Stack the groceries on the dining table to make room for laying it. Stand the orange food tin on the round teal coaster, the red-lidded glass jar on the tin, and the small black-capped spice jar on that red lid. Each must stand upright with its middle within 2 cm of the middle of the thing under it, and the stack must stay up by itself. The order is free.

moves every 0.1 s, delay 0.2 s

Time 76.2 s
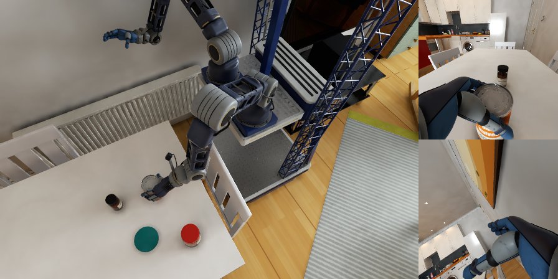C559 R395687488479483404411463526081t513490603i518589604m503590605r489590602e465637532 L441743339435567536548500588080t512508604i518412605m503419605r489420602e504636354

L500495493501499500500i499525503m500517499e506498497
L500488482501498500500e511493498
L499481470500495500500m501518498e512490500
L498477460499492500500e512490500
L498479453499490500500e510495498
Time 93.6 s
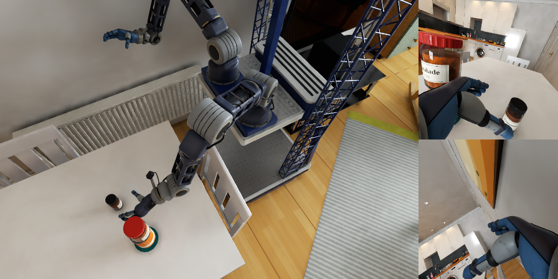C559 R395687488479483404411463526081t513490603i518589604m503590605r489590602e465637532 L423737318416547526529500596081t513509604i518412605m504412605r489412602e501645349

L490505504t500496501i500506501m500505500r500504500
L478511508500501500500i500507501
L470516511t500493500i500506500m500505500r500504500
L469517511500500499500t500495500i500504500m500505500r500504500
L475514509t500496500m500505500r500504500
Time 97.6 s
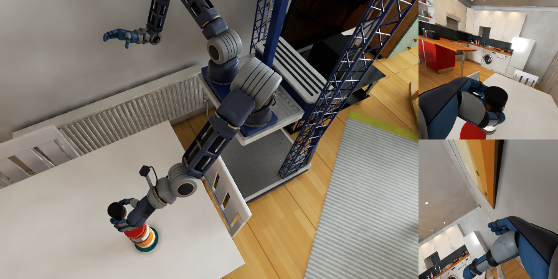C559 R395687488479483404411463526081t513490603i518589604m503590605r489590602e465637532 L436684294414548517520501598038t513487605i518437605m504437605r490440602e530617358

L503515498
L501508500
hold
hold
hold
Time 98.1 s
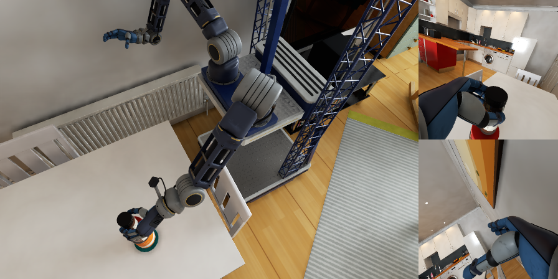C559 R395687488479483404411463526081t513490603i518589604m503590605r489590602e465637532 L440692291413547517520500598038t513487605i518437605m504437605r490440602e531622353

hold
hold
L500499501
hold
L500499501
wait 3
L502501501
L502503501500500499500
L502504500
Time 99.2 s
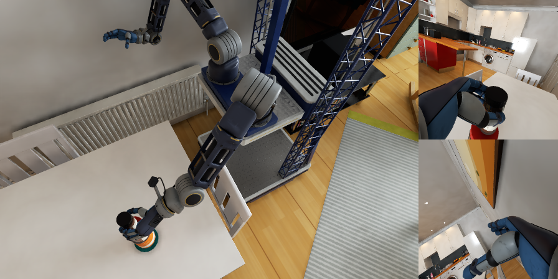C559 R395687488479483404411463526081t513490603i518589604m503590605r489590602e465637532 L439692291414547517520500598038t513487605i518437605m504437605r490440602e530622354

L502504500
L502505500
L501505501
L501504501
L501499500
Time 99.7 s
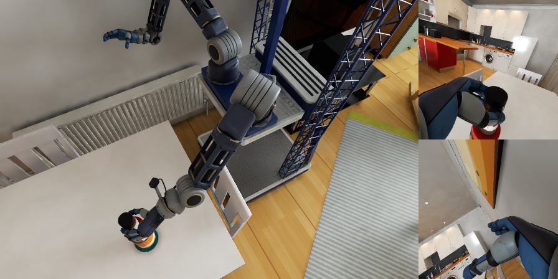C559 R395687488479483404411463526081t513490603i518589604m503590605r489590602e465637532 L440695291414548517520500598038t513487605i518437605m504437605r490440602e529622353

hold
hold
L501499501
hold
hold
Lt499485498i499508499r499502500
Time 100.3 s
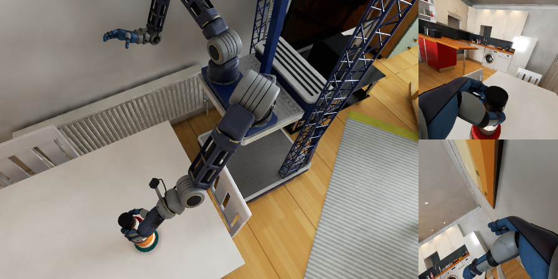C559 R395687488479483404411463526081t513490603i518589604m503590605r489590602e465637532 L440695291414548517520500598038t514487605i518437605m504437605r490440602e529623353

Lt500493499i500504499m500502499r500501500
Lt500501500i500499500m500499500r500499500
Lt500502500i500497500m500497500r501497500
Lt500504500i500495500m500495500r500495500
Lt500512500i500487500m500486500r500483500
Lt500514500i500485500m500485500r500481500
Lt499509500
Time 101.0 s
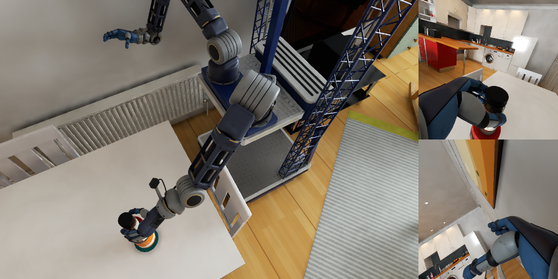C559 R395687488479483404411463526081t513490603i518589604m503590605r489590602e465637532 L440695291414548517520500598046t513491605i518433605m504433605r490436602e529623353

hold
hold
hold
L508495499
L518490497
L529484495
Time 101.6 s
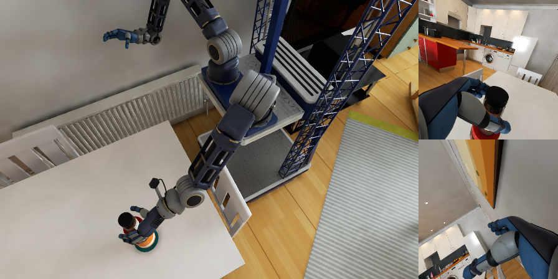C559 R395687488479483404411463526081t513490603i518589604m503590605r489590602e465637532 L440695291414548517520500598070t513502605i518420605m504419605r490419602e529623353

L537479493
L541476492
L542476492
L536480494
L527485495e516493508
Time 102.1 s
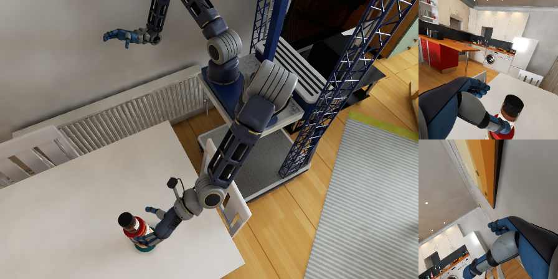C559 R395687488479483404411463526081t513490603i518589604m503590605r489590602e465637532 L456686288414548517519500598070t512502605i518420605m504419605r490419602e541617357

L516491497e510497504
Le504499502
hold
hold
hold
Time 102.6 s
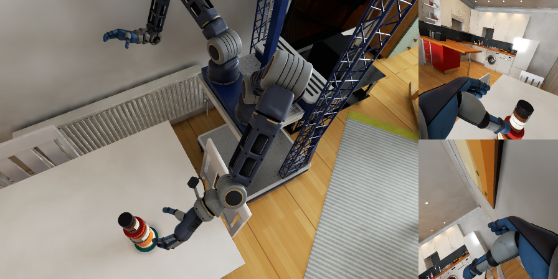C559 R395687488479483404411463526081t513490603i518589604m503590605r489590602e465637532 L468680286414548517519500598070t512502605i518420605m504419605r490419602e548613361

hold
L501499501
hold
hold
L501499500
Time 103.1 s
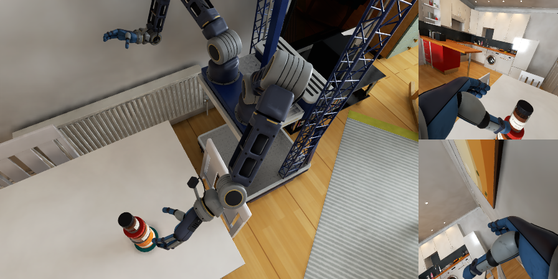C559 R395687488479483404411463526081t513490603i518589604m503590605r489590602e465637532 L468680286414548517520500598070t512502605i518420605m504419605r490419602e548613361

hold
hold
hold
hold
hold
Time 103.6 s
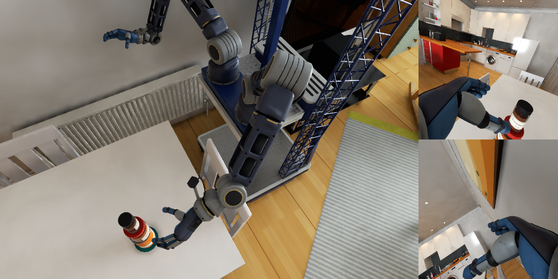C559 R395687488479483404411463526081t513490603i518589604m503590605r489590602e465637532 L468680286414548517520500598070t512502605i518420605m504419605r490419602e548613361

done
